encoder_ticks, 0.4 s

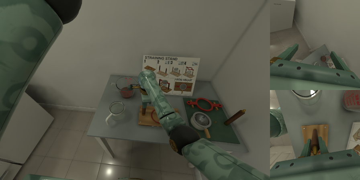R joints 44 -17 -21 59 46 -127 152, 514 -11 142, 0 0 -100, 99 17 0, 24. L joints 122 -23 64 138 50 125 -108, 309 456 572, 68 28 -67, 64 -67 37, 110. Torso joints 407. Base. Head 6 47. Camera 123 9 684, 68 7 -73, 10 -100 0
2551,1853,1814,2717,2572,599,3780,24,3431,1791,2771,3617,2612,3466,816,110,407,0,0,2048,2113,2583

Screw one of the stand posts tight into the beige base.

2551,1851,1816,2715,2568,601,3788,0,3431,1790,2771,3617,2612,3466,817,110,407,0,0,2048,2113,2582
